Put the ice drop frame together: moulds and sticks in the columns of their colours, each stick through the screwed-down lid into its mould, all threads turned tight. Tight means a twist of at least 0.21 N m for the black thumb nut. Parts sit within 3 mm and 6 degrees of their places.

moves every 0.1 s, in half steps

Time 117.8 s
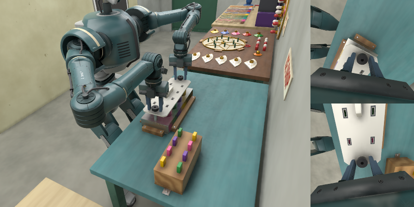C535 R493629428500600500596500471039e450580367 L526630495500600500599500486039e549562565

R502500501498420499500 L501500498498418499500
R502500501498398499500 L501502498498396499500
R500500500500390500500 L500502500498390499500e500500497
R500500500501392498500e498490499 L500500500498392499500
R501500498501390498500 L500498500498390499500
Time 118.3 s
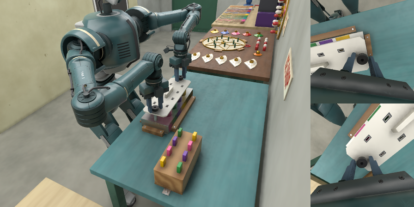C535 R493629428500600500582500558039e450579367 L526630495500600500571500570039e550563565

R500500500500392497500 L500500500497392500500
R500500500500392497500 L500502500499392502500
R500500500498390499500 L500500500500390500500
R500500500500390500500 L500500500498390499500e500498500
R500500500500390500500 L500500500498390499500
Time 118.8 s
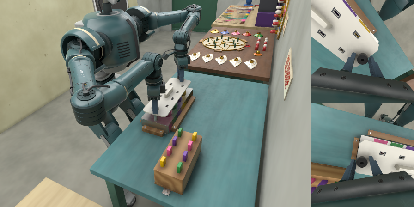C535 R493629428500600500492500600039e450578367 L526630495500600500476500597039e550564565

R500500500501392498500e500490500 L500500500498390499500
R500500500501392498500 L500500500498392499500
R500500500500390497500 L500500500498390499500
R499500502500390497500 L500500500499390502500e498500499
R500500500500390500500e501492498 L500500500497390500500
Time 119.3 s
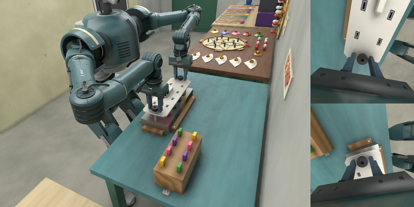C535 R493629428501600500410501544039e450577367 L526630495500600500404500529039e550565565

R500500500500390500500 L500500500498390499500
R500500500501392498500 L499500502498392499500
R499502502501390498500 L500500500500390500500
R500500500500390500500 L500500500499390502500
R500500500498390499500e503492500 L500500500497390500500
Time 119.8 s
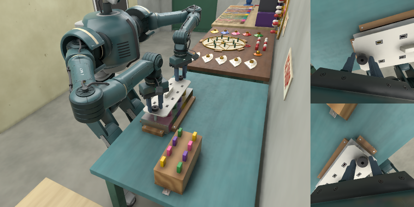C535 R493629428500600500416500445039e450576367 L526630495500600500426500433039e550566565

R500500500500390497500 L500500500498390499500
R500500500501390498500 L498500499498390499500e500500494
R498500499500392500500e502496501 L498500499498392499500
R500498500500392500500 L500500500498392499500
R500500500501392498500 L500500500498392499500
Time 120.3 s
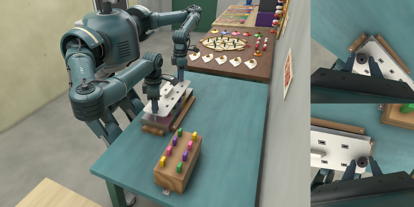C535 R493628428500600500504500400039e451574367 L526630495500600500520500402039e550566565

R500502500501390498500 L500502500497390500500
R500500500500392497500 L500500500497392500500
R500500500498428499500 L502500501500428500500
L500500500500472500500
R500500500500496500500
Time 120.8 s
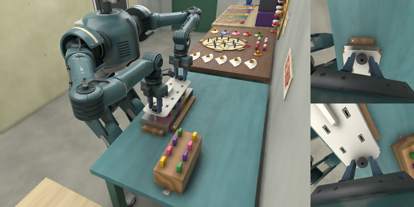C535 R493629428500600500570500429039e451574367 L526630495500600500581500441039e550568566

R500500500 L500500500500500500500
R500500500500500500485e500490497 L500500500500500500485
Re501492498 Le503494500
hold
L500498500
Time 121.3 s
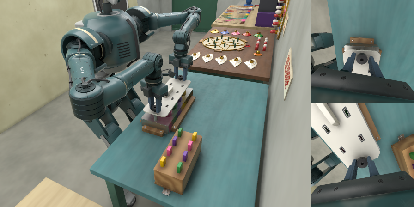C535 R493629428500600500570500429029e451573366 L526630495500600500581500441039e550567565

hold
R500498500500500500495
hold
hold
R500498500500502500500 L500500500500502500495
R500498500500536500500 L500500500500536500500
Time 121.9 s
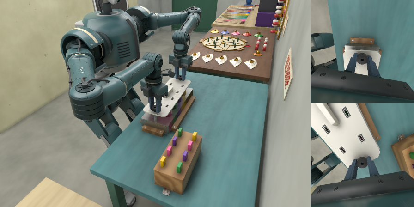C535 R493629428500600500570500429028e451573366 L526630495500600500581500441029e550567565

R500498500500582500500 L500500500500582500500
R500498500499606502500 L500500500502606501500
R500498500500608503500 L500500500503610500500e501496498
R500498500502610501500 L500500500503610500500
R500498500502610501500e497496497 L500500500503610500500e503492497
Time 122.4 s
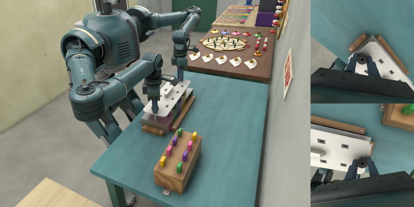C535 R493629428500600500486500401028e450575366 L526630495500600499503499400029e549567566

R500498500502610501500 L501500498502608501500
R500498503502610501500 L501500498504610501500
R500498503502610501500 L501500498503610500500e501494493
R500498503502610501500 L500500500503610500500
R500498503502610501500 L500500500503610500500
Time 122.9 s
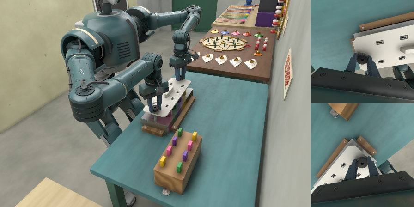C535 R493629427500600500408500461028e450575366 L526630495500600499416500446029e549566566

R502498501502610501500 L498500499503610500500e503492497
R502498501500608503500 L498500499503608500500
R502498501500610503500 L498500499503612500500
R502498501500610500500 L498500499503610500500
R502498501500610500500 L498500499502610501500e501494498
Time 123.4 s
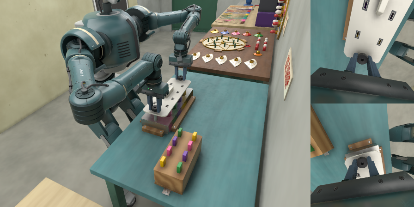C535 R493629428500600500420500560028e450577367 L526630495500600500411500546029e550565565

R502498501500608503500 L498500499502610501500
R502498501500610503500 L498500499502610501500
R502498501502610501500e502504501 L497500500502610501500
R502500501502608501500 L497500500502610501500e500494500
R502500501502610501500 L497500500503610503500
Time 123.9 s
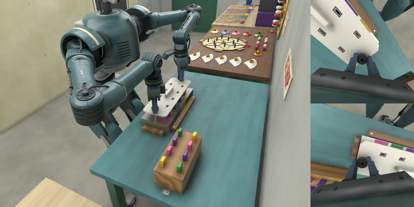C535 R493629428500600500509500600028e450578367 L526631495500600499494501600029e549564566

R502500501502610501500 L497500500504610501500
R502500501502610501500 L497500500504610501500
R502500501502608501500e503500500 L499500502504608501500e504494495
R502500501502608501500 L499500502503608500500
R502500501502610501500 L499500502503610500500
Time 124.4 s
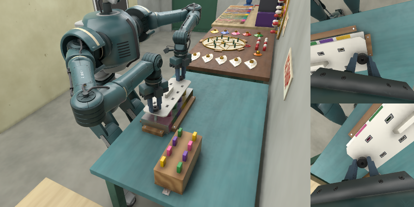C535 R493629428500600500591500542028e450580367 L526631495500600499583500556029e549563565

R502500501500610503500 L499500502503610500500e500494494
R502500501499606502500 L499500502503606500500
R500498500499572502500 L499500502503572500500
R500498500502528501500 L499500502503530500500
hold
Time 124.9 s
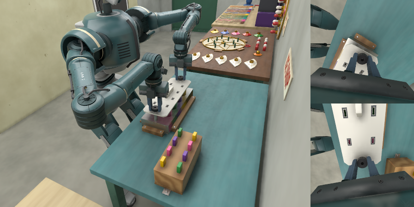C535 R493629428500600500595500470028e450582367 L526631495500600499599500485029e549563565

hold
R500498500499500502511 L499500502501498498511
hold
hold
L501500498500500500500
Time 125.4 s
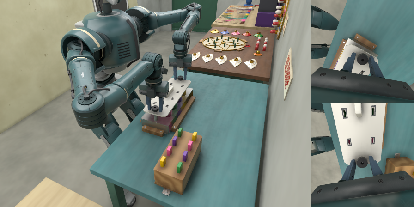C535 R493629428500600499595500470039e450581367 L525631495500600500599500485039e550563565

R500502500500496500500 L501500498500496500500
R500502500501462498500e497494500 L500500500500462500500
R499500502501420498500 L500500500498420499500
R500500500500398500500 L500500500498398499500
R500500500500392500500 L500500500498390499500e500500500
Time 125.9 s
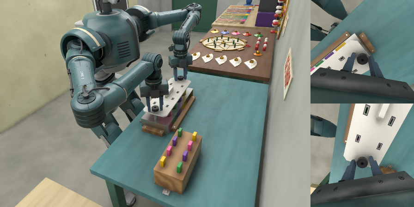C535 R493629428500600500598500520039e450581367 L526631495500600500594500535039e550563565

R500500500500390497500e500492500 L502500501497390500500
R500500500500390497500 L500500500497390500500
R500500500500390497500 L500500500498390499500
R500500500500390500500 L500502500500390500500
R500500500500390500500e503492500 L500500500500390500500
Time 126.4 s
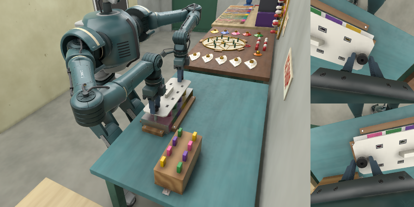C535 R493629428500600500533500595039e450579367 L526631495500600500517500598039e550564565

R500500500501392498500 L500500500498392499500
R500500500501392498500 L500500500498390499500e500500500
R500500500500392497500 L500500500498390499500
R500500500500392497500 L500500500498392499500
R500500500498392499500e503492500 L500500500497392500500
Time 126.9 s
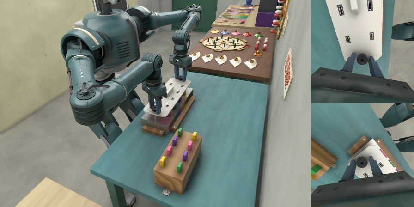C535 R493629428500600500436500577039e450578367 L526631495500600500424500565039e550565565

R500500500500390500500 L500500500497390500500e499500502
R500500500500390500500 L500500500498390499500
R501500498501392498500 L500498500500392500500
R500500500501392498500 L500500500499392502500
R500498500500392497500 L500500500498392499500e500502500
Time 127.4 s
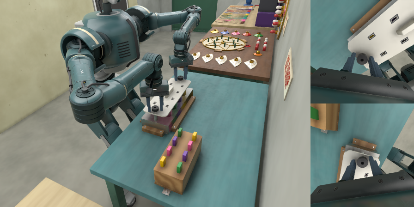C535 R493629428500600500401500485039e450576367 L526631495500600500405500469039e550566565

R500500500498390499500e503492500 L500500500498390499500
R498500499500392500500 L500500500498392499500
R500500500500390500500 L500500500498390499500
R500500500501392498500 L500500500498392499500e500502497
R500500500501390498500 L500500500497390500500
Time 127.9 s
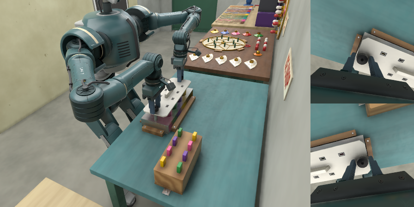C535 R493629428500600500463500407039e450575366 L526631495500600500479500402039e550566565

R500500500500392497500e502492501 L500500500497390500500
R500500500498392499500 L500500500498392499500
R500500500500390500500 L500500500498390499500
R500500500500394500500 L500500500497392500500e500504500
R500500500500428500500 L500500500500428500500
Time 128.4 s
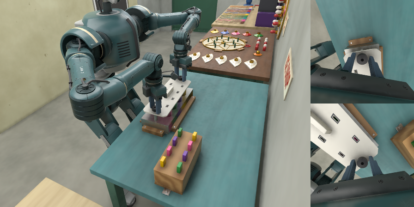C535 R493629428500600500560500420039e451574366 L526631495500600500573500432039e549568566

R499500502500470500500 L500500500500470500500
R500500500
hold
R500500500500502500485 L500500500500502500485
hold
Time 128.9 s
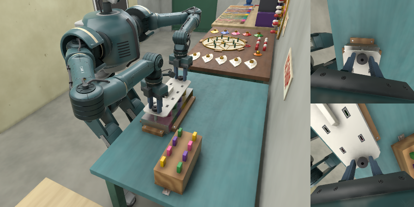C535 R493629428499600500570500428036e451574367 L526631495500600500581500442039e550568566

hold
hold
R500500500500502500500 L500500500500502500500
R500500500500534500495 L500500500500534500495
R500500500500576500500e498498499 L500500500502576501500
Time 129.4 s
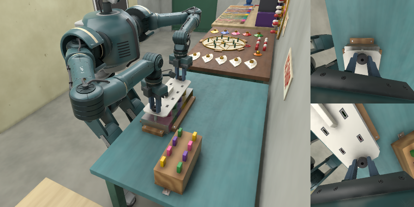C535 R493629428500600500561500421028e451574366 L526631495500600500574500433029e550568566

R500500500500596500500 L500500500502596501500e500494500
R500500500500600500500 L500500500502600501500
R499500502500602503500 L500500500502604501500
R499500502500602503500 L500500500502604501500e500492494
R499500502502600501500 L500500500503602500500
